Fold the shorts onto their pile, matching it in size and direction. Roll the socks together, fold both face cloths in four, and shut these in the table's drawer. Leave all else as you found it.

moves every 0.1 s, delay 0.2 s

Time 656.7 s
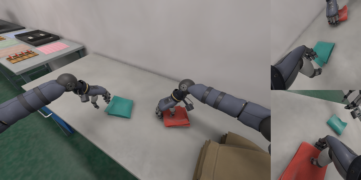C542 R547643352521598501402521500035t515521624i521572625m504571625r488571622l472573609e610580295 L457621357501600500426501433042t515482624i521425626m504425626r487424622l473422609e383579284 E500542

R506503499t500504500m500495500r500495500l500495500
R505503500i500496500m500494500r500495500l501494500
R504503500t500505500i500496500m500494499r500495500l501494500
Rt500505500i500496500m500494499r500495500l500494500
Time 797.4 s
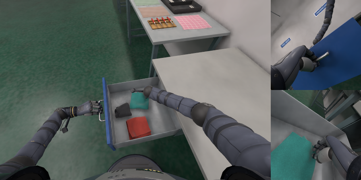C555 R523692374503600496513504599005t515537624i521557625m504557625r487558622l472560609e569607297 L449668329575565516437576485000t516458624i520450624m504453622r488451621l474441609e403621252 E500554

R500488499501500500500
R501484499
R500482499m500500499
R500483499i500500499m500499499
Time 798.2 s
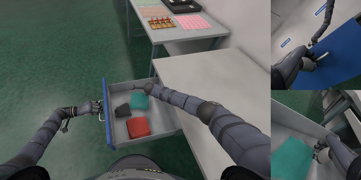C555 R523682373503600496513503599006t515536624i521557625m504558625r487558622l472560609e575605298 L449668329575565516437576485000t516458624i520450624m504453622r488451621l474441609e403621252 E500554

Re501497503
hold
Lr500504498
Lr500503498
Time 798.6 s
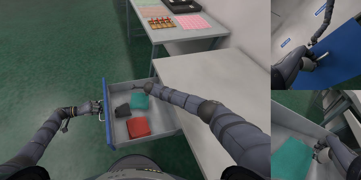C555 R523681373503600497513503599006t515536624i521557625m504558625r487558622l472560609e575604298 L449668329575565516437576485000t516458624i520450624m504453622r489451620l474441609e403621252 E500554

Lr500504498
R499494498500499500500t500491500i500509500m500509500r500509500l500508500
R496486496500498500500t500483500i500518500m500515500r500513500l500513500
R493475494500497501500t500476500i499524500m500520500r500524500l501519501 Lr501505498
R490465492499496501500t500476500i499524500m500521501r500520500l500521500
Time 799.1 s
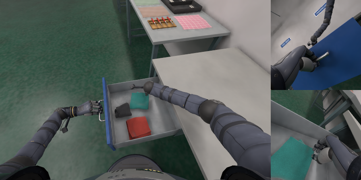C555 R523679373503600496512503599016t515531624i522562625m504562625r487563622l472565610e576604299 L449668329575565516437576485000t516458624i520450624m504453622r488451621l474441609e403621252 E500554

R491459491499495501500m500517500r500514500l501515499
R493457490499495501500i500507500r500509499e517485504
R497456489499495501500l500504499e517483505
R499456489499494502500e517484504
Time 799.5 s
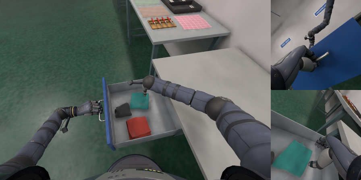C555 R519664369502600496506504600067t515506625i521589625m504587625r487585622l473588610e581600300 L449668329575565516437576485000t516458624i520450624m504453622r488451621l474441609e403621252 E500554

R501457489499494501500r500501500e518483504
R505457490499493500500e517481504
R508457491499492500500e519481502
R511457491499492500500e520480500
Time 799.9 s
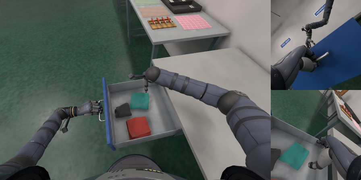C555 R518645365501600495497505600070t515504624i521589625m504589625r487590621l473591609e589593302 L449668329575565516437576485000t516458624i520450624m504453622r488451621l474441609e403621252 E500554

R515459489498492500500e521480498
R519462488498492500500e524480495
R524465488499492500500
R529468488500493500500
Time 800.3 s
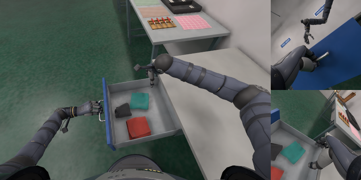C555 R524627361502600494484507599070t515504624i521589625m504589625r487590621l473591608e598585302 L449669329575565516437576485000t516458624i520450624m504453622r488451621l474441609e403621252 E500554

R534473489500495500500
R537476490499495500500
R539480490499495500500
R540484491500495501500
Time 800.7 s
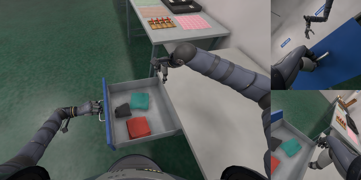C555 R537614356502600494475507597070t515504624i521589625m504589625r487590621l473591608e610577296 L449669329575565516437576485000t516458624i520450624m504453622r488451621l474441609e403621252 E500554

R542487492500496501500
R543490492500496500500
R538493493500497500500
R528496495500498500500
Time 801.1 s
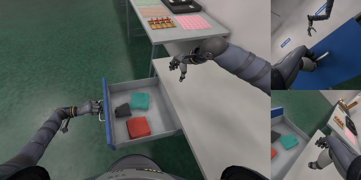C555 R553608353502600494469507595070t515504624i521589625m504589625r487590621l472591608e623571284 L449669329575565516437576485000t516458624i520450624m504453622r488451621l474441609e403621252 E500554

R517498497
R507499498500499500500
hold
hold
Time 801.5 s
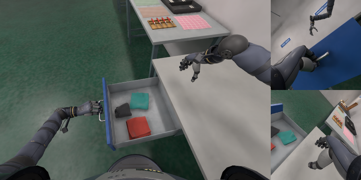C555 R566606351502600494465507594070t515504624i521589625m504589625r487590621l472591608e630568275 L449669329575565516437576485000t516458624i520450624m504453622r488451621l474441609e403621252 E500554

L501497499
L503497500501500500500
L507496501
L510496502l499501500
L514496502t512463478
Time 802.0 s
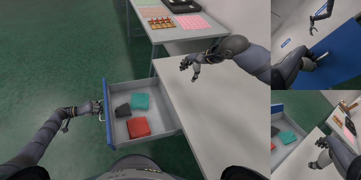C555 R566606351502600494465507593070t515504624i521589625m504589625r487590621l472591608e630568275 L450669329575564516437576485000t516458624i520450624m504453622r488451621l474441609e403621253 E500554

L517496503l497501500
R501499499 L521496504l498502500
L523496504l499502499
L525496505l501503499
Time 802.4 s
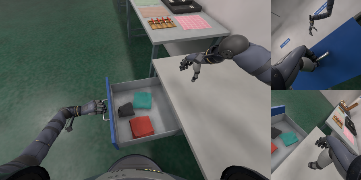C555 R566606351502600494465507593070t515504624i521589625m504589625r487590621l472591608e630568275 L456669330575564516437577485000t516458624i520450624m504453622r488452621l472442609e405622253 E500554

L528496505l502503499
L530496506m500503498l502502500
L530496506t511463478
L530496506r500503498l502502499e509504504
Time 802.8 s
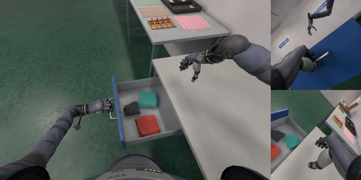C555 R566606351502600494465507593070t515504624i521589625m504589625r487590621l472591608e630568275 L467669333575564516437577486000t516458624i520451624m504454622r488452620l472442609e410624254 E500554

Re501496501 L530496506e509503505
L530496506l502502499
L531496506r501504498l502501500
L531495506
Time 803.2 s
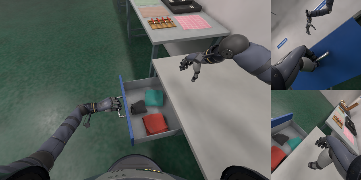C555 R566606351503600494465507593070t515504624i521589625m504589625r487590621l472591608e630567275 L479668336575564516437577486000t516458624i520450624m504454622r488452620l473442609e415626257 E500554

L531495507
L531495506r500503499
L530495506
L530495506l502501499
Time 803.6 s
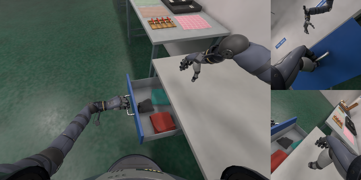C555 R566606351502600494465507593070t515504624i521589625m504589625r487590621l472591608e630567275 L492668338575564516437577486000t516458624i520450624m504454622r488452620l474442609e422627260 E500554

L531495507r501504498
L531495507e515500510
L531495507l501499500e514499510
L530495506
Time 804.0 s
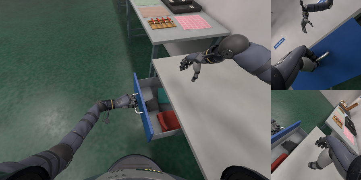C555 R566606351502600494465507593070t515504624i521589625m504589625r487590621l472591608e630567275 L504668341575564516437577486000t516458624i520450624m504454622r488452621l475442609e430628263 E500554

L528495506r500503499
L526495506l498499500
L524495505
L521495504r501505498
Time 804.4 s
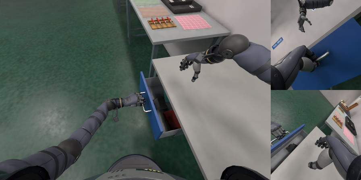C555 R566606351502600494465507593070t515504624i521589625m504589625r487590621l472591608e630567275 L517668344575564516437577485000t516458624i520450624m504454622r488452621l475441609e437628268 E500554

L518495504l500501500
L515494503
L513494503
L510495502l500501500
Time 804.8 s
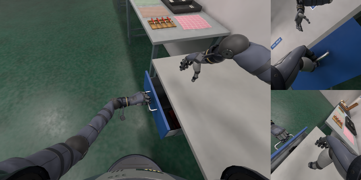C555 R566606351502600494465507593070t515504624i521589625m504589625r487590621l472591608e630567275 L524668345575564516437577485000t516458624i520450624m504454622r488452621l473441609e444627271 E500554

L508495501
L504495501l499501500
hold
Ll500502500
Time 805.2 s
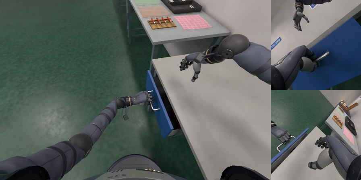C555 R566606351502600494465507593070t515504624i521589625m504589625r487590621l472591608e630567275 L529668346575564516437577486000t516458624i520451624m504454622r488452621l472442609e447626273 E500554

hold
L501495500
L503495500l501502499
L505495501501500501500
L506495501
L506495501t510463478l501501500
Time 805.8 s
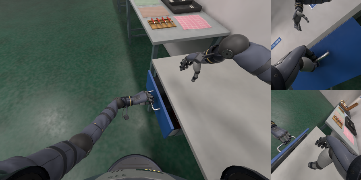C555 R566606351502600494465507593070t515504624i521589625m504589625r487590621l472591608e630567275 L530668347575564516437577486000t516458624i520451624m504454621r488453621l472443609e448626273 E500554

L506495501
L506495501l502501500
L506495501
L506495501e499498503
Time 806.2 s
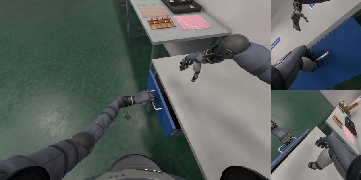C555 R566606351502600494465507593070t515504624i521589625m504589625r487590621l472591608e630567275 L532668347574565516437576487000t516458624i520451624m504454621r488453621l473443609e449625274 E500554

L506495501t510463479e498498504
L506495501e499498504
L506495501e500498503
L506495501e500498503
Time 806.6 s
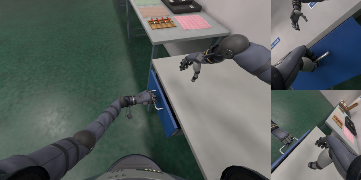C555 R566606351502600494465507593070t515504624i521589625m504589625r487590621l472591608e630567275 L534668348574565517437576486000t516458624i520451624m504454621r488453621l474443609e450625276 E500554

L506495501e500498503
L506495501e500498504
L506495501e499498504
L505495501e499499503
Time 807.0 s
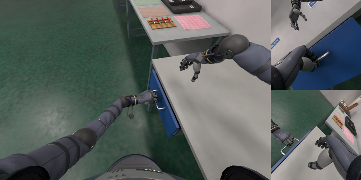C555 R566606351502600494465507593070t515504624i521589625m504589625r487590621l472591608e630567275 L537668348574565517437576486000t516459624i520451623m504454621r488453621l474443609e451623277 E500554

L504495501i499520489e499499503
L503495501e498498503
L502495500e497498503
L501495500t505461477i499517491r500503498l499501500e496499502
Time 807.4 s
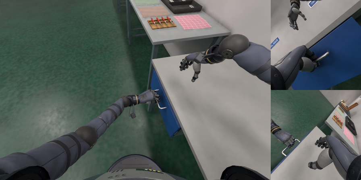C555 R566606351502600494465507593070t515504624i521589625m504589625r487590621l472591608e630567274 L539668349575565516437576487000t516459624i520451624m504454621r488453621l474443609e452622279 E500554

L501495500e496500502
L500495500e496500502
L499495501500499500500l500502499e495499502
L500495501e496499502
